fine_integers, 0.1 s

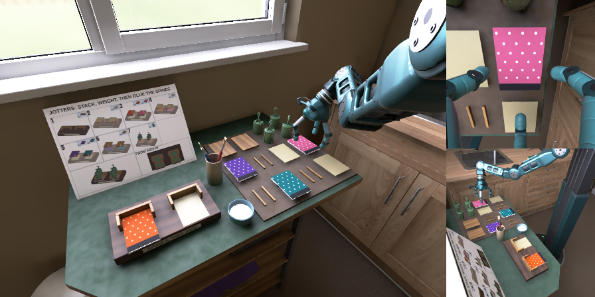R 570 -162 70, 0 0 -100, -17 -98 1, 94, tips 0 -56 152, 48 28 153, -47 27 152. Base. Camera -103 266 551, 80 -10 -59, -14 -99 -2
57029,-16217,6982,31246,-2729,-46,9410,0,-5591,15226,4806,2775,15266,-4732,2732,15230,0,0,0

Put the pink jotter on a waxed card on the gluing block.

57195,-16069,6273,31246,-2725,-48,9452,0,-5658,15234,4762,2780,15266,-4758,2758,15231,3,-1,-5
